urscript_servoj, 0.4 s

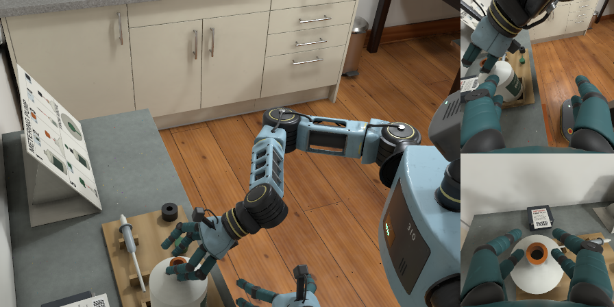R joints 84 23 -80 106 -145 81 -18, 578 13 243, 80 16 -58, 20 -98 1, 46, tips 19 -31 131, 19 31 131, -19 31 131, -19 -30 130. L joints 22 38 0 136 -88 88 -115, 384 103 272, 22 -81 -54, -98 -18 -12, 112, tips 19 66 131, 19 -66 131, -19 -66 131, -19 66 131. Torso joints 700. Base. Camera 535 653 1092, -6 -75 -66, -100 3 6
servoj([1.4726, 0.3993, -1.3985, 1.8554, -2.5228, 1.4066, -0.3217]) # right
rq_move(151) # right
set_thumb([0.019, -0.031, 0.131]) # right
set_index([0.019, 0.031, 0.131]) # right
set_middle([-0.019, 0.031, 0.131]) # right
set_ring([-0.019, -0.030, 0.130]) # right
servoj([0.3886, 0.6686, -0.0060, 2.3740, -1.5405, 1.5336, -2.0156]) # left
rq_move(0) # left
set_thumb([0.019, 0.066, 0.131]) # left
set_index([0.019, -0.066, 0.131]) # left
set_middle([-0.019, -0.066, 0.131]) # left
set_ring([-0.019, 0.066, 0.131]) # left
set_torso([0.700])
set_base([0.000, 0.000, 0.0000])

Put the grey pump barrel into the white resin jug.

servoj([1.4915, 0.5038, -1.3050, 1.9303, -2.4411, 1.4293, -0.2970]) # right
set_ring([-0.019, -0.031, 0.131]) # right
servoj([0.3899, 0.6684, -0.0079, 2.3743, -1.5416, 1.5334, -2.0143]) # left
set_base([0.000, 0.000, -0.0003])
